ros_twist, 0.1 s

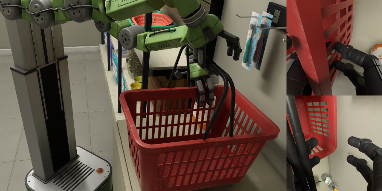R 835 -98 1301, 48 42 -77, 53 57 63, 49, tips 18 -34 147, 18 31 146, -18 30 147, -18 -34 147. L 770 25 1075, 46 -25 -85, -59 63 -50, 0, tips 18 6 146, 18 -7 146, -18 -7 146, -18 7 145. Camera 1014 -824 1604, -44 73 -52, 84 54 5

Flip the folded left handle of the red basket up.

right_twist: {linear: {x: -0.051, y: -0.055, z: 0.001}, angular: {x: 0.00, y: 0.00, z: 0.00}}
right_gripper: {position: 0.054}
right_thumb: {thumb_x: 0.000, thumb_y: 0.000, thumb_z: 0.000}
right_index: {index_x: 0.000, index_y: 0.000, index_z: 0.000}
right_middle: {middle_x: 0.000, middle_y: 0.000, middle_z: 0.000}
right_ring: {ring_x: 0.000, ring_y: 0.000, ring_z: 0.000}
left_twist: {linear: {x: 0.000, y: 0.000, z: 0.000}, angular: {x: 0.00, y: 0.00, z: 0.00}}
left_gripper: {position: 0.000}
left_thumb: {thumb_x: 0.000, thumb_y: 0.000, thumb_z: 0.000}
left_index: {index_x: 0.000, index_y: 0.000, index_z: 0.000}
left_middle: {middle_x: 0.000, middle_y: 0.000, middle_z: 0.000}
left_ring: {ring_x: 0.000, ring_y: 0.000, ring_z: 0.000}
